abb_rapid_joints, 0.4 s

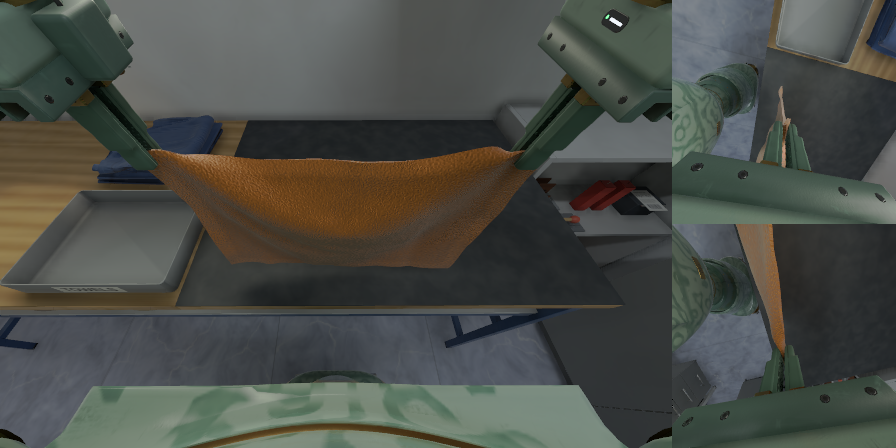R joints 143 51 -97 124 -96 119 -57, 352 -200 323, 7 0 -100, 100 0 7, 4. L joints 145 51 -99 124 164 -117 22, 353 199 324, 7 -1 -100, 100 0 7, 6. Torso joints 288. Base. Head 0 55. Camera 158 0 473, 57 0 -82, 0 -100 0
T_ROB_R: MoveAbsJ [143.3,51.2,-96.7,124.3,-95.6,118.5,-56.5], vmax, fine, tool0;
T_ROB_R: g_MoveTo 4.5;
T_ROB_L: MoveAbsJ [145.1,51.0,-98.6,124.3,163.9,-116.6,22.2], vmax, fine, tool0;
T_ROB_L: g_MoveTo 6.3;
Set_torso [288.3];
Set_base [0.0,0.0,0.0];
Set_head [-0.1,54.9];

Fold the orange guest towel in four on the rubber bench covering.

T_ROB_R: MoveAbsJ [143.3,51.1,-96.7,124.3,-95.5,118.6,-56.6], vmax, fine, tool0;
T_ROB_R: g_MoveTo 2.0;
T_ROB_L: g_MoveTo 7.4;
